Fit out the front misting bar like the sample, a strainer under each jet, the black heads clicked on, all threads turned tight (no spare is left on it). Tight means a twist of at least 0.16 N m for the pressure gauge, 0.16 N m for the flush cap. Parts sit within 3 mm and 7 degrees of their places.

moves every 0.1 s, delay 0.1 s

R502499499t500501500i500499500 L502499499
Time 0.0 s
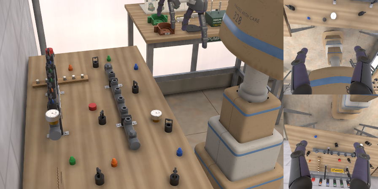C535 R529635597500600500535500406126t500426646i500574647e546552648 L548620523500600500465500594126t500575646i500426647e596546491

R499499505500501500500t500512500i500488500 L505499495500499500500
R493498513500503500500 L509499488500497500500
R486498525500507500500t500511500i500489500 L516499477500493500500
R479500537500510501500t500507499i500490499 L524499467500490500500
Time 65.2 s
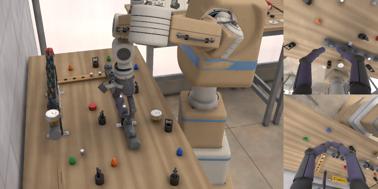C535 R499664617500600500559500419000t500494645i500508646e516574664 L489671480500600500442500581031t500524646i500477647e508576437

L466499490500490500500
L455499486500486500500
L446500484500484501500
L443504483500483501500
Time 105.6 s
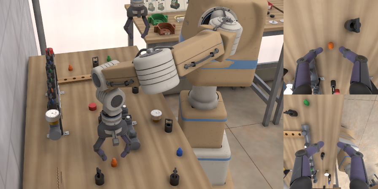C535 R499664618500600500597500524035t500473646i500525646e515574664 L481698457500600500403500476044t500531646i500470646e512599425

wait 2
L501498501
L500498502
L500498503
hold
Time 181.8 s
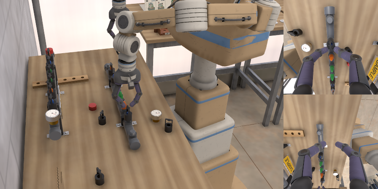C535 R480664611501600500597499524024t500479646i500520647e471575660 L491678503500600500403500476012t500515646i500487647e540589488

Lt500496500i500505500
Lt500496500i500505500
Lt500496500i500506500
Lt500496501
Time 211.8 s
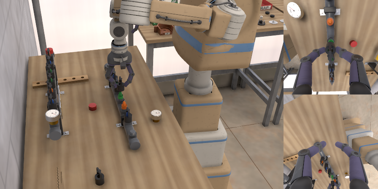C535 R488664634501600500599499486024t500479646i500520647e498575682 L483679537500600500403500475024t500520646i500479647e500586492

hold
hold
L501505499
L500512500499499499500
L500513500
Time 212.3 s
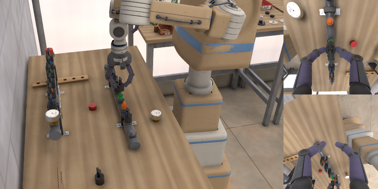C535 R488664634500600500599500486024t500479646i500520647e498575682 L483681537500600500403500474024t500520646i500479647e500588493

L501512499
L502511499
L502510499
L501509499
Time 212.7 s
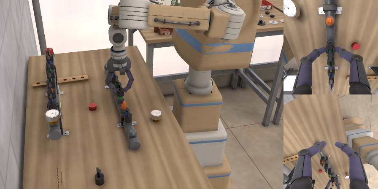C535 R488664634500600500599499486024t500479646i500520647e498575682 L483687538501600499403501474024t500520646i500479647e499592494

L501508499
L502504499
hold
Lt500491497i500513496
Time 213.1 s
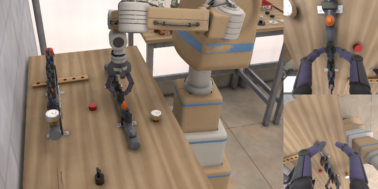C535 R488664634500600500599500486024t500479646i500520647e498575682 L482690537501600499403501474024t500520646i500479647e499593494

Lt500492497i500512496
Lt500494498i500509497
Lt500498499i500503499
Lt500501500i500499500
Lt500503500i500497500
Lt500505500i500495500
Lt500506500i500495500
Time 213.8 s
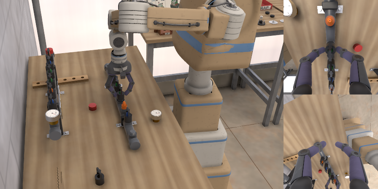C535 R488664634500600500599499486024t500479646i500520647e498575682 L483690537501600499403501474030t500523646i500476647e499593494

L501499500t500504500i500497500
hold
L501498499
L501493499
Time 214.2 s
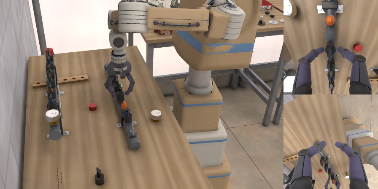C535 R488664634500600500599499486024t500479646i500520647e498575682 L483690538501600499403501474037t500527646i500474647e499593494

L501486499
L502480499500501500500
L502477498500502500500
L502479499
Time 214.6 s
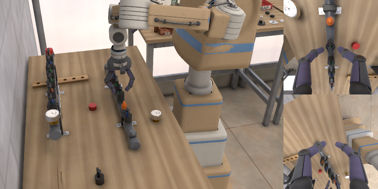C535 R488664634500600500599499486024t500479646i500520647e498575682 L483682537501600500403501475037t500527646i500474647e499589493

L501484499
L501491499
hold
hold
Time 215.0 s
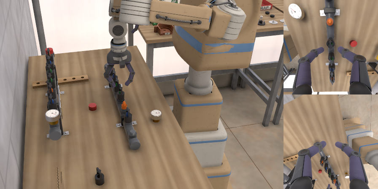C535 R488664634501600500599499486024t500479646i500520647e498575682 L483678537501600500403501476037t500527646i500474647e500586492

hold
L502499499t500495500i500505500
L502499498
L502499498501501501500t500495500i500505500
Lt500495500i500505500
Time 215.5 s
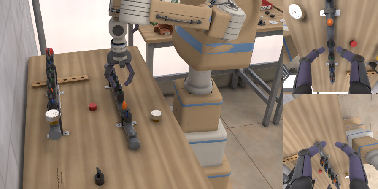C535 R488664634500600500599499486024t500479646i500520647e498575682 L483678537500600500403500476028t500523646i500478647e500586491

L502499499t500495500i500505500
L502499498t500495500i500505500
Lt500495500i500505500
L502499498t500495500i500505500
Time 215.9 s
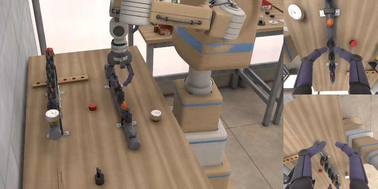C535 R488664634500600500599499486024t500479646i500520647e498575682 L483678537500600500403500477017t500517646i500483647e500586491

Lt500495500i500505500
Lt500495500i500506500
L502499499t500495500i500506500
L502500499t500495500i500506500
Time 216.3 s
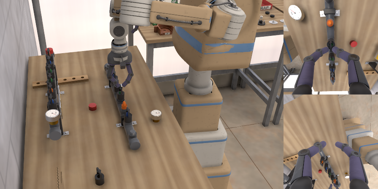C535 R488664634500600500599499486024t500479646i500520647e498575682 L483678537500600500403500476005t500511646i500489647e500586491

L502503499t500495500i500506500
L501507499t500499499i500502499
L500509501t500489495i500517492
L500511501i500515493
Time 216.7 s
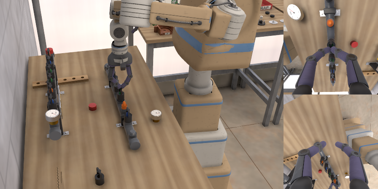C535 R488664634500600500599500486024t500479646i500520647e498575682 L483680537500600501403500477000t500508646i500494645e500588491

L501514500
L503516500t500492497i500510497
L503513499t500491497i500512496
L502511499t500492497i500510497
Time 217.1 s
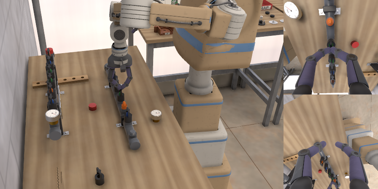C535 R489664634500600500599500486024t500479646i500520647e498575682 L483682537499600500403499476000t500507645i500495644e500589492

L502507499t500494499i500507499
L502502499
L502501499
Lt500493497i500510497
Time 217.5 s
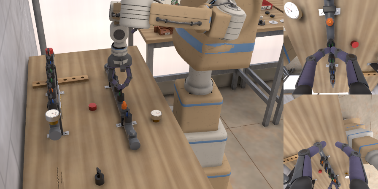C535 R488664634501600500599499486024t500479646i500520647e498575682 L483682537500600500403500476000t500506646i500494646e500589492

Lt500492496i500511495
Lt500491496i500512495
hold
L502501500t500501498i500502498
L502500500t500518501i500483502
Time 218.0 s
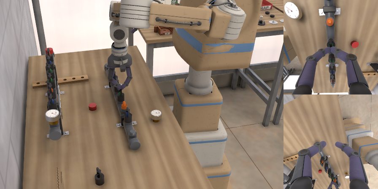C535 R488664634500600500599500486024t500479646i500520647e498575682 L483682537500600500403500476000t500507646i500495646e500589492

L502499500t500530500i500469501
L502497499t500530501i500469502
L501488497t500518500i500479500
L501480493e504486496
